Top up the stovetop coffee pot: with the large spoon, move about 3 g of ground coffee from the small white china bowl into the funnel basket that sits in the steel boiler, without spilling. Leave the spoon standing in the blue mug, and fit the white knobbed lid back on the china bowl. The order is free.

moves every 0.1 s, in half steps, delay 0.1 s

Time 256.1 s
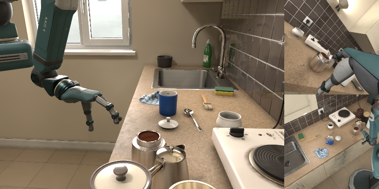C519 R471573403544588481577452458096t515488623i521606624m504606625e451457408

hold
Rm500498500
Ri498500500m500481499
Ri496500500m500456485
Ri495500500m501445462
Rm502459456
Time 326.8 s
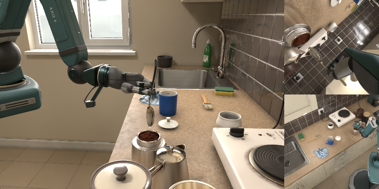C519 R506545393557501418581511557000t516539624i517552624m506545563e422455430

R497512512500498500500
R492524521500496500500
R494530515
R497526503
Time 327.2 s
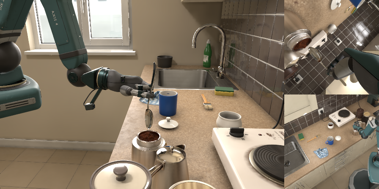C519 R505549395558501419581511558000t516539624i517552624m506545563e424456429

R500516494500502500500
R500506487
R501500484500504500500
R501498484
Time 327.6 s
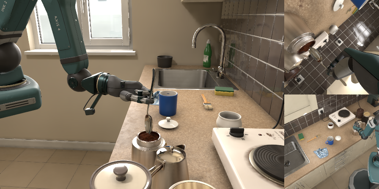C519 R505552394557501418581511557000t516539624i517552624m506545563e428459428

R500490487500502500500
R498480493
R498474499
R499474502
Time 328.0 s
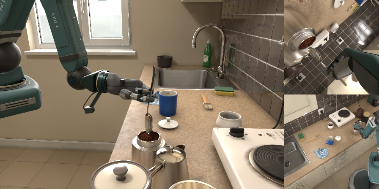C519 R504549391556501417582511556000t516539624i517552624m506545563e426457428

R499484502
hold
hold
hold
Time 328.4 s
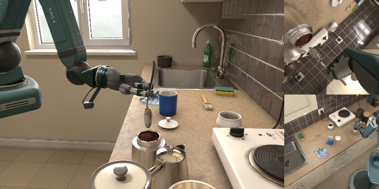C519 R504546392556501417582511556000t516539624i517552624m506545563e422455429

R504490520500496500500
R510482543500490500500
R522480567499484502500
R534484583499480502500
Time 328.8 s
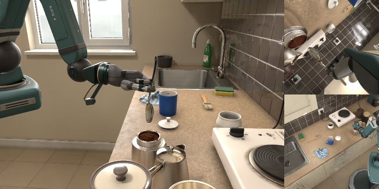C519 R506544398560501420579512560000t515539624i517551624m506545563e421454431

R542494590499478504500
R546502593501478504500
R544504597501478504500
R539504599499478504500
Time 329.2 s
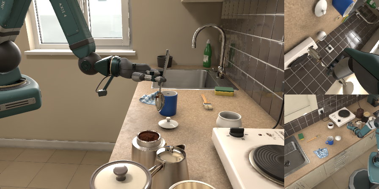C519 R516543417572503430569514571000t515539624i517551624m506545563e421453437

R536504603498478506500
R531504605498478506500
R527504606499478504500
R523506607499478504500
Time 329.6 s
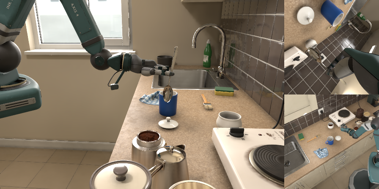C519 R523544438582505442556517581000t515539624i517551624m506545563e423454443

R518506608498478506500
R514504608498478506500
R510504607499480504500
R506504606499480504500
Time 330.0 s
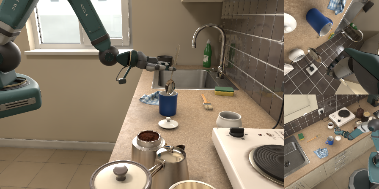C519 R528545461589507455543520588000t515539624i517551624m506545563e425455450

R502506605497480503500
R498504598497482503500
R496504578499486504500
R494500555499490502500
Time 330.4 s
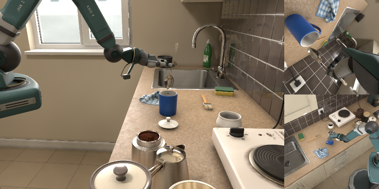C519 R529546481594509468530522593000t515539624i517551624m506545563e426457457

R495500530
R499500512500498500500
hold
hold
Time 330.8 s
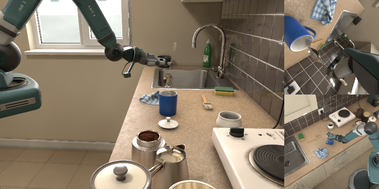C519 R528546487595509471526523594000t515539624i517551624m506545563e426457459

R499518502
R499538502
R499556504
R498568506500498500500
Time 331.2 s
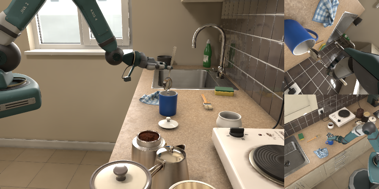C519 R528552487595509471526523594000t515539624i517551624m506545563e428459460

R498572506
R498570506
R499558504
R499542502
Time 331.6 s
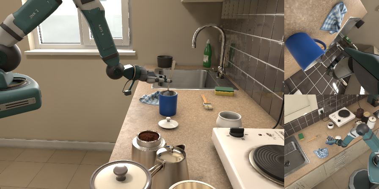C519 R528567488596509472525523594000t515539624i517551624m506545563e438469464

R498528501
R498518501
R500510500
hold
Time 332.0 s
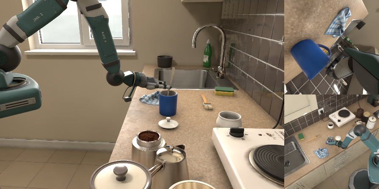C519 R528572488596509472525523594000t515539624i517551624m506545563e443474466

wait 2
Rt501505498i501495498
Rt499500500i500499500
Rt500498500i500502500
Rt500497500i499504500
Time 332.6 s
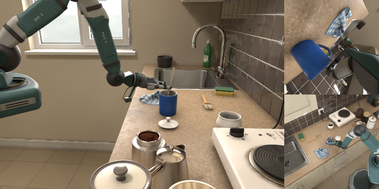C519 R528573488596509472525523594000t515538624i517552624m506545563e443474466

hold
hold
Rt500499500i500502500m500500501
hold
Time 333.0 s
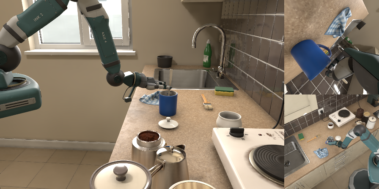C519 R528572488596509472525523594000t515535624i516556624m506545563e443474466

hold
hold
R484494506500498500500
R466488511500496500500t500493500i499507500m500500502
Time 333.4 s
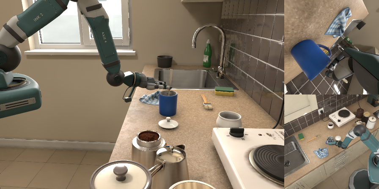C519 R528572488596509472525523594001t515535624i516557624m507545564e443474466

R450480512500494500500t500488500i499513501
R444472513500494500500i499512501m500498505
R440460512505494504500i499508501m500499504
R444454506512498508500m500497505
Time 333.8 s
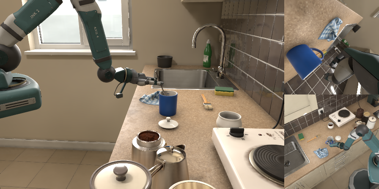C519 R517567492597510477521522595017t515524624i515569625m507544568e437469467

R468466495521504513500m500499504
R494486484527510516500t500499501
R511496478530514517500m500500502
R513498477530516517500m500501502
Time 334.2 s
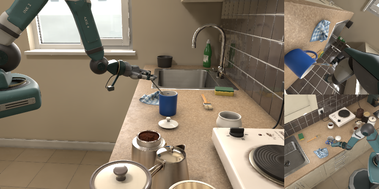C519 R511562490594523475524508597019t515522624i515571625m507542572e429461464

R509498476530516517500
R509498476530516517500
R511498476530516517500
R511496476530516517500
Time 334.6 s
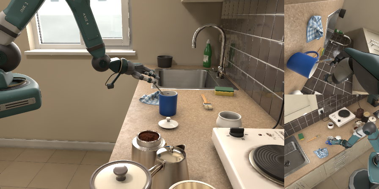C519 R513562485587541472535490593020t515522625i515571625m507543574e427459460

R509496476531516515500
R507498475529518515500
R509498476529518515500
R509498476530518513500
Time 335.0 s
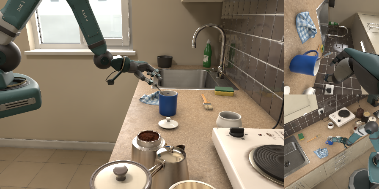C519 R515563480577558473549475584020t515522625i515571625m507543574e426457457

R507500475530518513500
R508500473530518513500
R508498473530520513500
R508498473530520511500
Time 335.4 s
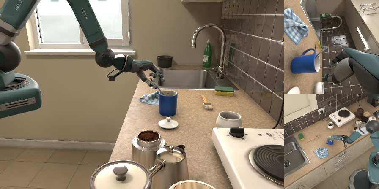C519 R516563475567570477562462569020t515522625i515571625m507543574e425456454

R508498473530520511500
R508500473530520511500
R508500473530520511500
R506500473530520511500
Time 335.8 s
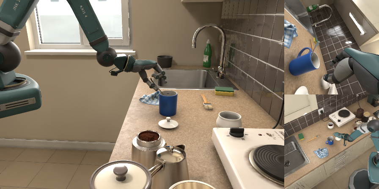C519 R517563469558580486575455549020t515522625i515571625m507543574e425455452

R506500473530520511500
R506500473531520509500
R504500472529520509500
R504502472529520509500
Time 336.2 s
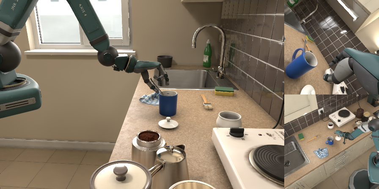C519 R518563464551586497584452525020t515522625i515571625m507543574e424455449

R504502472531522507500
R505502470531522507500
R504502472529522507500
R502502471529522507500
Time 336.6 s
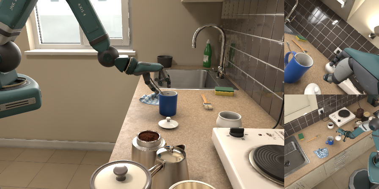C519 R519564459546588509589454500020t515522625i515571625m507543574e425455447

R502502471529522507500
R502502471529522507500
R502502471529522507500
R502502471530522505500
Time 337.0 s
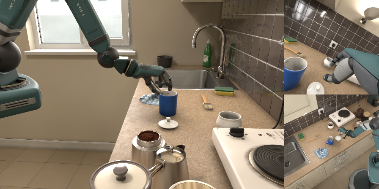C519 R519564454544587522589461476020t515522625i515571625m507543574e425455445

R502504471530522505500
R502508473530522505500
R502516480530522505500
R503528484530522505500
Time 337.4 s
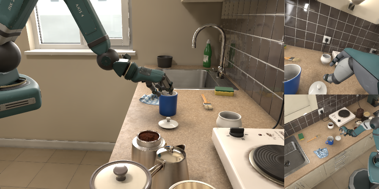C519 R520566449546582534584472453020t515522625i515571625m507543574e426456443

R503540490530520505500
R503550497532520503500
R504554501530518503500
R503552503528518504500
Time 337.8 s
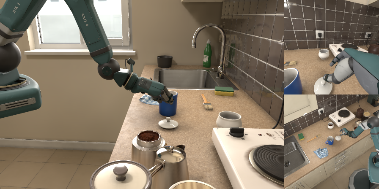C519 R520575448550574545576488436020t515522625i515571625m507543574e433460442

R504540501522514502500
R502528501516510503500
hold
R498504499502502501500
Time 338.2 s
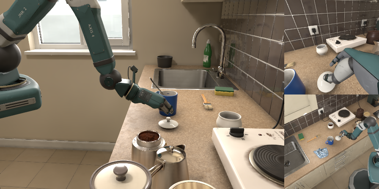C519 R521582449552568551570500429020t515522625i515571625m507543574e440466442

hold
hold
R508516509500498500500
R515532519500496500500
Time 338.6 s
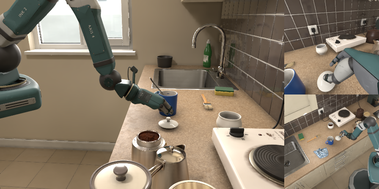C519 R521583449553568552570500428020t515522625i515571625m507543574e440467442

R517540520500496500500
R513540514
R506534508500498500500
R501524502
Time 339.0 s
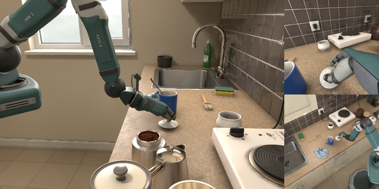C519 R524591453551568553572501430020t515522625i515571625m507543574e447473443

R500512500
R498504499
hold
hold
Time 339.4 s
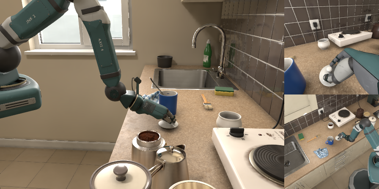C519 R524594453551568553572500430020t515522625i515571625m507543574e449476443

Rt500503500i500499500
Rt500506500i500495500
Rt500506500
Rt500506500i500495500
Rt500505500i500495500
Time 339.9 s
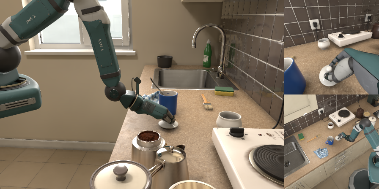C519 R524594453551568553572500430012t515528625i515567625m507543574e449476443

Rt500505500i500495500
R498500499t500505500i501495500
Rt500502499i500498499
Rt500505498i501495498
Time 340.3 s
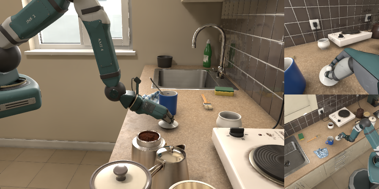C519 R524594453551568553572500430006t515532625i515563626m507543574e449476443

Rt500509497i501491497m500500497
Rt501511497i502489497
Rm500500497
Rm500500497
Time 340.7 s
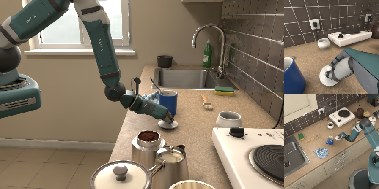C519 R524594453551568553572500430005t515533624i516562625m507543571e449476443

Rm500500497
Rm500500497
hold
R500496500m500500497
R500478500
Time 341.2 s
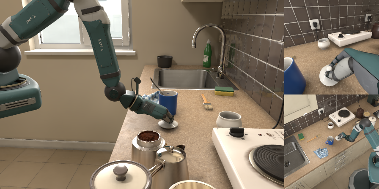C519 R524594453551568553572500430005t515533624i516562625m507544568e449476443

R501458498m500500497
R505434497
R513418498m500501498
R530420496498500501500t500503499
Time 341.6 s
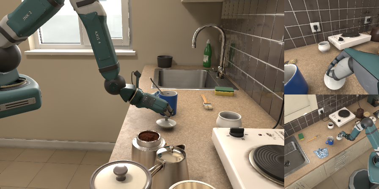C519 R525585453551568553572500430000t516540622i517554623m507544564e443470443

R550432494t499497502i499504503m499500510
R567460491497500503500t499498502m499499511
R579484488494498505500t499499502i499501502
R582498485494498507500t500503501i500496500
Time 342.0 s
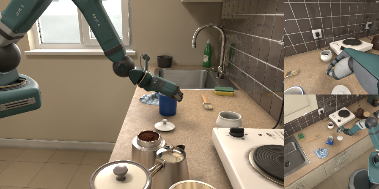C519 R534571451550569552572500430000t515539624i516557625m506543571e437464443

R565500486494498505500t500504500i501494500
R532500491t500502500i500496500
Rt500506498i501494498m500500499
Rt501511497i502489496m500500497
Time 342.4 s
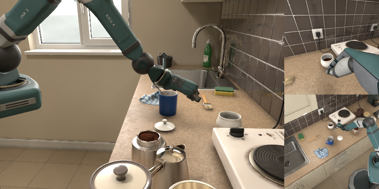C519 R547571449547573550573500431000t515541625i516554626m506543574e442469442

R500500500t501509497i502492497
R487506500t501504498i501496498
R469512499502502499500t500492500i499507500m500500501
R457516498t500482500i498517500m500500503
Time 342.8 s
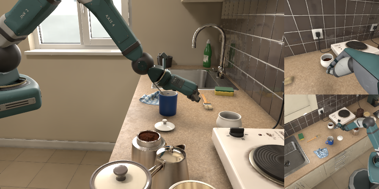C519 R546572449547573550573500431000t515542624i517553626m506543571e442468442

R452520498503502497500t500481500i498518500
R452520498503502497500
R452520498503502497500
R451520498503502497500
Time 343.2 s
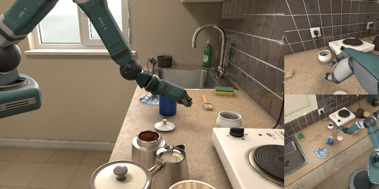C519 R537575448550571550571500430017t515524624i515570625m506543574e440467442

R451522498502502499500
R452524498502502499500
R456526500502502499500
R465536500502502499500
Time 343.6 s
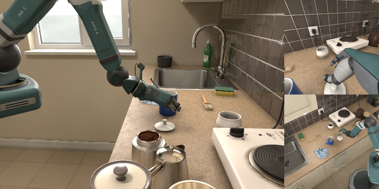C519 R526580448552569551570500429020t515522624i515572625m506543574e440466441

R475546499
R485546500
R494540500
R498530501
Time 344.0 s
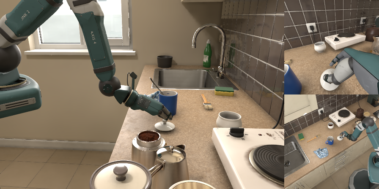C519 R520589448553568551569500428021t515522624i515572625m506543574e445471441

R500522500
R500514500
hold
hold
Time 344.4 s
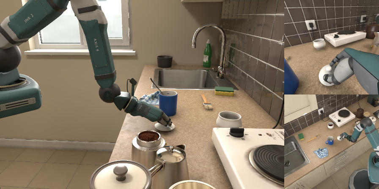C519 R520594448553568551569500428021t515522624i515572625m506543574e448475441

R498498499t500502500i500499500
Rt500503500i500497500m500500499
Rt500504500i500496500m501500500
Rt500504500i500496500m501500500
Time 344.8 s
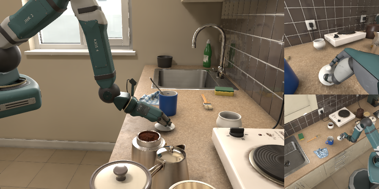C519 R520594448553568551569500428018t515524624i515570625m506543574e448475441

Rt500504500i500496500m500500501
Ri500496500
Rt500503500i500496500
Rt500503500i500495500
Rt499503500i500495500
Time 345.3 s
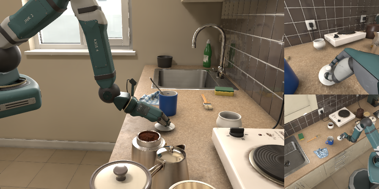C519 R520594448553568551569500428010t516528624i515565626m506543575e448475441

Rt499503500i500495500
Rt500499500
Rt501503499i501495498m500500499
Rt501508498i501492497m500500497
Rt501508498i501494498
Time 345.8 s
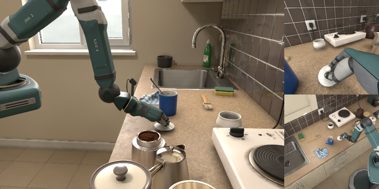C519 R520594448553568551569500428008t515529624i515561626m506543574e448475441

Rt500505499i500497499m500500497
Rt500504499m500500497
Rm500500497
Rm500500497
hold
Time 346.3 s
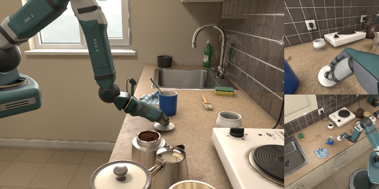C519 R520594448553568551569500428007t515530624i515561625m506544569e448475441

R500496500
R500492500
R500490500
R500490500
R500490500
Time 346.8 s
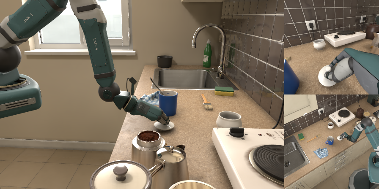C519 R520592448553568551569500428007t515530624i515561625m507544568e447474441

R500492500
R500494500
Rt501506499i501495499m500500499
Rm500500498
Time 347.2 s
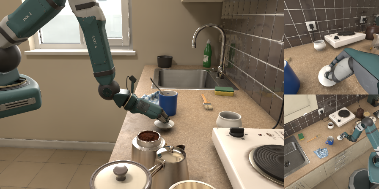C519 R520591448553568551569500428007t515530624i515561625m507544568e446473441

Rt501507498i501494498
R500496500t501507498i501492498m500500497
R502478499
R504456499t501508498m500501498
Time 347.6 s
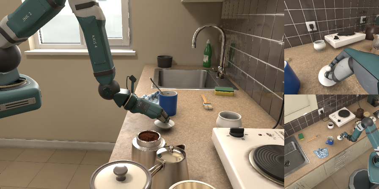C519 R520591448553568551569500428007t515531624i516561625m507544566e446473441

R511434499m500501498
R521422498
R543430496499500502500
R564450496497498503500
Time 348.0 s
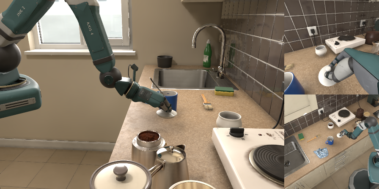C519 R522578447553568551569500428007t515531624i516561626m507545563e437464441

R576476495494496505500
R581494493494496505500
R582500491494498505500
R583500489494498505500
